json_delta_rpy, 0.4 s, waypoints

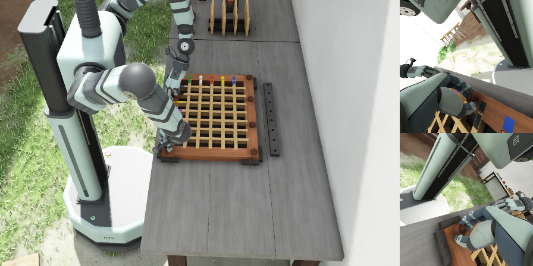R 297 -195 46, -2 0 -100, -44 90 1, 16, tips 12 24 104, 21 54 106, 5 51 104, -8 36 47. L 294 70 46, 0 2 -100, 41 91 2, 17, tips 12 -24 104, 20 -54 105, 5 -54 105, -9 -36 47. Base. Camera 439 -1087 1160, -2 65 -76, 100 4 1

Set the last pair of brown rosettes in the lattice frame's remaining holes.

{"right": {"position": {"x": 2.0, "y": 0.1, "z": 4.0}, "rotation": {"roll": -1.3, "pitch": 4.1, "yaw": 0.0}, "grip": 0.04, "thumb": {"thumb_x": 1.1, "thumb_y": 2.8, "thumb_z": -0.9}, "index": {"index_x": -1.7, "index_y": -3.7, "index_z": -1.2}, "middle": {"middle_x": 0.2, "middle_y": 2.4, "middle_z": 0.2}, "ring": {"ring_x": 0.0, "ring_y": -1.0, "ring_z": 2.9}}, "left": {"position": {"x": -0.6, "y": 0.4, "z": -0.2}, "rotation": {"roll": 0.0, "pitch": -0.3, "yaw": 0.9}, "grip": 0.02, "thumb": {"thumb_x": 2.0, "thumb_y": -13.0, "thumb_z": -4.0}, "index": {"index_x": -1.0, "index_y": 8.0, "index_z": -3.0}, "middle": {"middle_x": -0.1, "middle_y": 5.0, "middle_z": -1.6}, "ring": {"ring_x": 0.0, "ring_y": 0.7, "ring_z": 0.2}}, "base": {"forward": 0.8, "left": -0.4, "turn_left": 0.0}}
